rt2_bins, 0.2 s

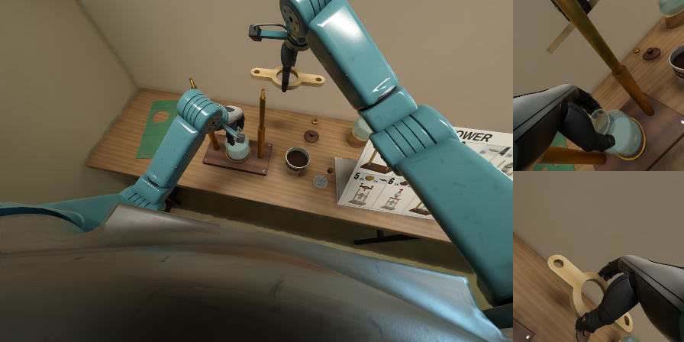R 592 19 1032, 0 0 -100, 100 0 0, 85, tips 15 -3 124, 21 96 125, 5 97 125. L 462 151 892, 1 0 -100, -99 11 -1, 46, tips 15 -15 124, 21 -76 125, 4 -76 126. Base. Camera 126 12 1349, 43 9 -90, 20 -98 0

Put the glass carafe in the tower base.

0 128 128 128 128 128 128 70 128 128 128 128 128 128 128 128 128 128 128 122 128 128 128 173 128 128 128 128 128 128 128 128 128 128 128 128
